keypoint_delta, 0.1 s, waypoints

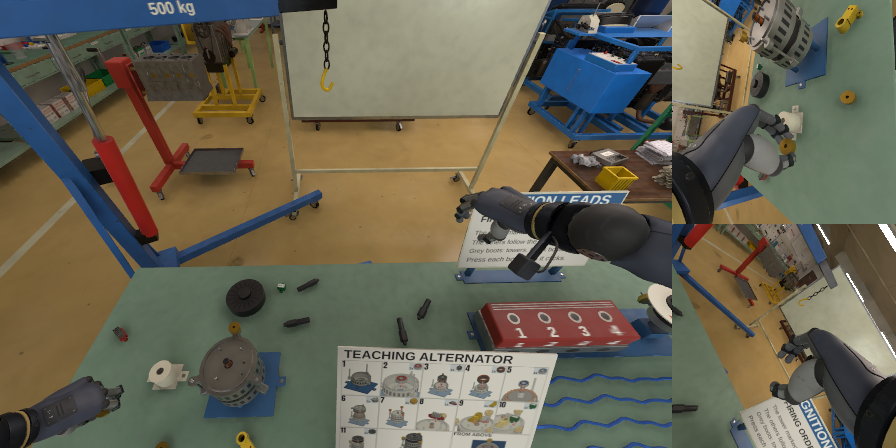R 284 400 380, 5 92 40, -54 -31 78, 39, tips 15 20 124, 24 74 126, 6 74 126, -10 40 66, -21 39 60. L -498 683 110, -26 95 17, -75 -9 -66, 19, tips 15 -28 124, 24 -62 126, 5 -62 126, -10 -42 56, -22 -42 51. Base. Camera 1603, 0 72 70, 100 0 0

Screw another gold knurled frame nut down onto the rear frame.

R499501500497498503502500496t500500500i500500500m500501500r500499500l500500500 L545474508514501519496499496t502482495i498510497m500509497r501500500l500500500 B500500500
